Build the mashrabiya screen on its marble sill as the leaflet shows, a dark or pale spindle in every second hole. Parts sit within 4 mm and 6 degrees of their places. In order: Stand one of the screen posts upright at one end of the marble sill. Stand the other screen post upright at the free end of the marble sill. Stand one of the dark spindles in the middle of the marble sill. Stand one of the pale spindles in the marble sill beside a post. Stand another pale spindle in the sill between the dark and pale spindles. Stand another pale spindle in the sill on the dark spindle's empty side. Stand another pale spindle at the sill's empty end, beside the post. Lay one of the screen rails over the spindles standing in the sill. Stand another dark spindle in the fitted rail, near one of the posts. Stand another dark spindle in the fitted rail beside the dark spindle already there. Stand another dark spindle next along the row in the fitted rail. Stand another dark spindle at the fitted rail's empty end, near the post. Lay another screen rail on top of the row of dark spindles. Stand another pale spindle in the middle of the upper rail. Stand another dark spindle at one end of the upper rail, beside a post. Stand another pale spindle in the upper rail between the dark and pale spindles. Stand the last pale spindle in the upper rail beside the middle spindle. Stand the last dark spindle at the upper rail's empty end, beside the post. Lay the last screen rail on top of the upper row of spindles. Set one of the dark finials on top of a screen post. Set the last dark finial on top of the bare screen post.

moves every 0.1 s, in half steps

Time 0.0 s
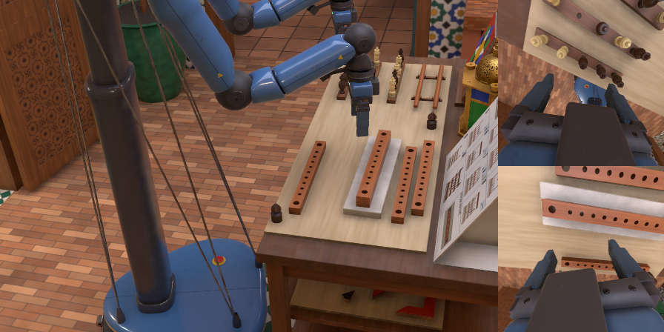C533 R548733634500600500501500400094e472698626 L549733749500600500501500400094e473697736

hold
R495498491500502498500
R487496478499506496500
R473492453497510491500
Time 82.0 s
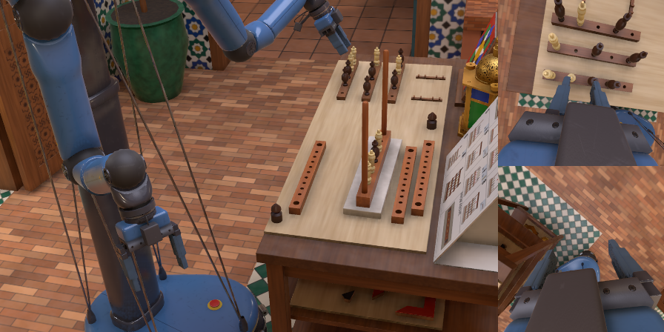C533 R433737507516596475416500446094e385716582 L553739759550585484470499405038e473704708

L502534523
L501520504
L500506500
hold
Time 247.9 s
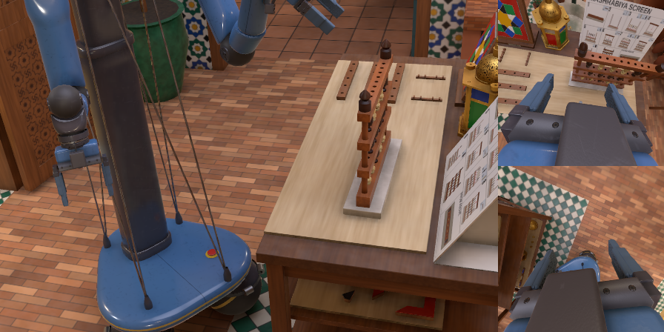C533 R384737578508596472404500473094e360716664 L536672655570568476468499405094e472703698

L500498500
hold
hold
hold
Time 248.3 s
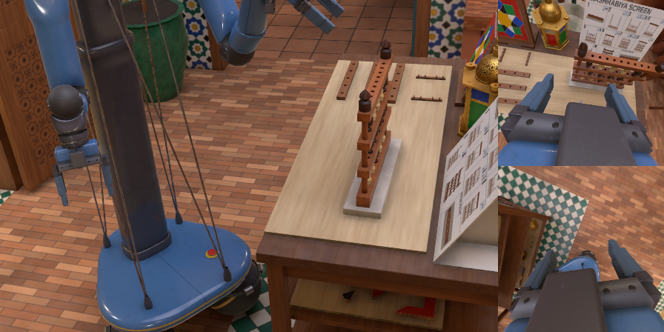C533 R384737578508596472404500473094e360716664 L536672655570568476468499405094e472703698

hold
hold
hold
hold
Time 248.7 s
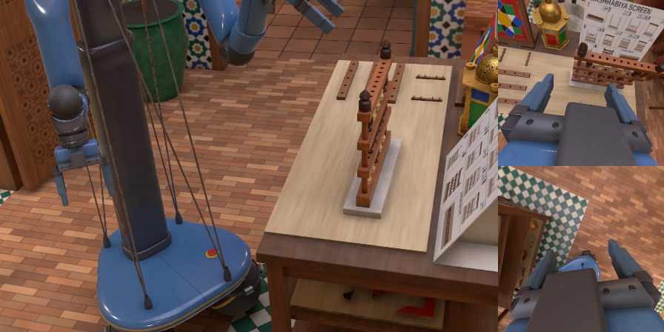C533 R384737578508596472404500473094e360716664 L536672655570568476468499405094e472703698

done
